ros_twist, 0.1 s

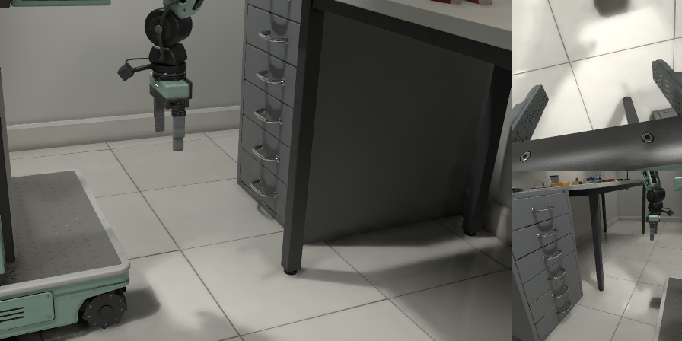R 407 -258 170, 0 0 -100, 0 100 0, 110. Camera 18 -1446 619, 41 83 -39, 90 -43 5

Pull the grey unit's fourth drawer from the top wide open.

twist: {linear: {x: -0.002, y: -0.003, z: -0.085}, angular: {x: 0.00, y: 0.00, z: 0.00}}
gripper: {position: 0.110}
